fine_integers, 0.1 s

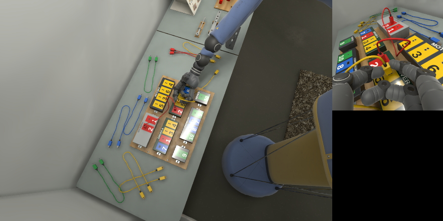R 698 -296 922, 46 67 -58, 65 -70 -30, 0, tips 0 -18 166, 15 11 175, -15 -26 118. Base. Camera 703 134 2005, 6 -32 -95, -100 -4 -5
69779,-29612,92151,-22736,-7028,-9570,0,0,-1806,16560,1517,1111,17530,-1517,-2583,11832,0,0,0

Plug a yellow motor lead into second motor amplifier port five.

69820,-29498,91890,-22745,-7023,-9570,0,0,-1433,16386,1517,238,17149,-1517,-2505,11824,0,-1,0
